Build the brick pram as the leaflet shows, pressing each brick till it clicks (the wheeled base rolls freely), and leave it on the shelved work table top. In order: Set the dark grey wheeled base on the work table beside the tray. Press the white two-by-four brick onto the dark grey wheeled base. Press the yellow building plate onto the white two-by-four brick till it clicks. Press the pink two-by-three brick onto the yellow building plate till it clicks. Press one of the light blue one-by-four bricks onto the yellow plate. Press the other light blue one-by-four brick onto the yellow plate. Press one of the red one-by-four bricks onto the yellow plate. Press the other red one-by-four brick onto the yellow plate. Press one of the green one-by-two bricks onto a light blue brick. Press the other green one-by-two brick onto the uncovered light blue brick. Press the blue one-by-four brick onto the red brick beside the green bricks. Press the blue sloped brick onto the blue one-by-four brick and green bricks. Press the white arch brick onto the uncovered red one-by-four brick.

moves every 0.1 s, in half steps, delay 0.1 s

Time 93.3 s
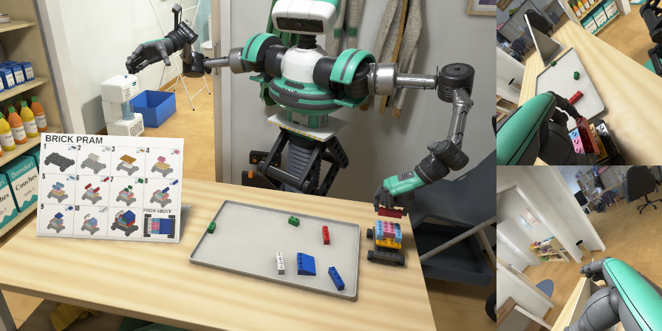C529 R424574540506535406400504495096t515488623i521606624m504606625r487607622l472604602e442604657 L602656466499600500598501478039t515491624i515419625m507455563r490457556l478458551e656581529

L500516500
hold
hold
hold
L498504496503498500500
L497508492t503470495i502530493
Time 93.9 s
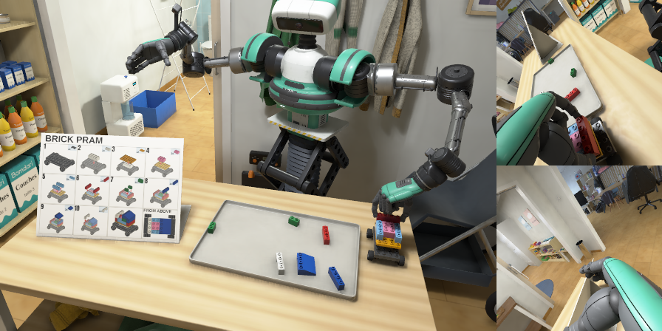C529 R424574540506535406400504495096t515488623i521606624m504606625r487607622l472604602e442604657 L602659466500600500598500478039t514491624i516419625m507455563r490457556l478458551e656582528

L497508495503498500500
L500508497
L500508500
L500508500
Lt502471495i503528494
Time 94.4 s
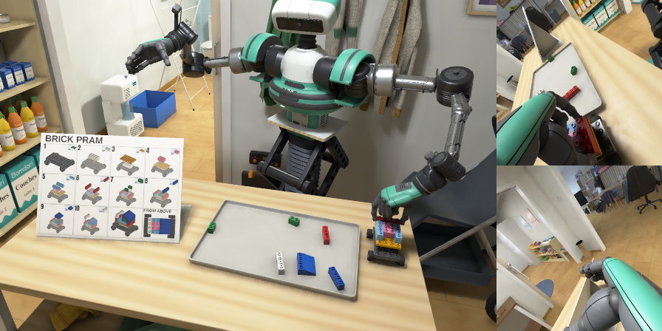C529 R424574540506535406400504495096t515488623i521606624m504606625r487607622l472604602e442604657 L602661465500600502598501479039t515491624i514419625m507455563r490457556l478458551e655583526

hold
hold
hold
Lt502472496i504527495
Lt502473496i504526495
